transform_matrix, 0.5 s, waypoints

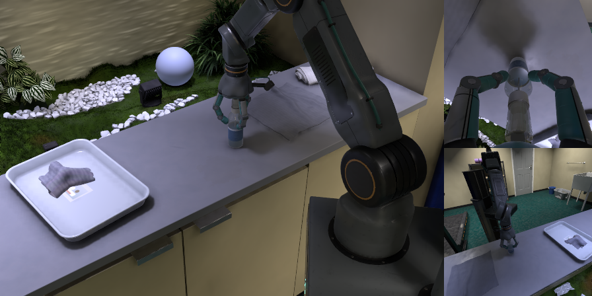R 393 -411 84, 0 0 -100, 46 89 0, 37, tips 0 -26 146, 23 14 146, -22 12 145. Camera 240 803 865, 13 -80 -58, -99 -15 -1
matrix: -0.889 0.458 0.003 0.393 0.458 0.889 0.004 -0.411 -0.001 0.004 -1.000 0.084; gripper: 0.037; thumb: 0.000 -0.026 0.146; index: 0.023 0.014 0.146; middle: -0.022 0.012 0.145

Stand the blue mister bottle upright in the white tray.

matrix: -0.892 0.452 0.004 0.396 0.452 0.892 0.000 -0.409 -0.003 0.002 -1.000 0.132; gripper: 0.022; thumb: 0.000 -0.013 0.140; index: 0.005 0.002 0.137; middle: -0.005 0.003 0.137
